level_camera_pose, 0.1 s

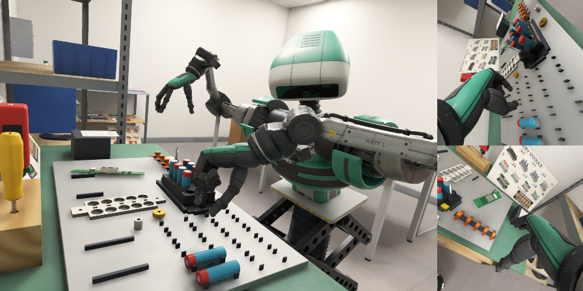R -132 128 971, 1 100 0, -85 0 -53, 96, tips 15 -12 123, 21 106 124, 4 106 125, -13 107 122, -28 104 102. L 6 227 472, -35 90 -24, 72 10 -69, 13, tips 15 -27 124, 15 -67 125, 6 -43 74, -10 -40 66, -22 -39 59. Base. Camera 313, 3 24 97, 99 -13 0
R467532493501600500415500447096t500500500i500500500m500500500r500500500l500500500 L502557368465590476572510431013t500500500i500500500m500500500r500500500l500500500 B500500500

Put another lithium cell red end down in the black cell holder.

L505560359453581465561501421014l501500499
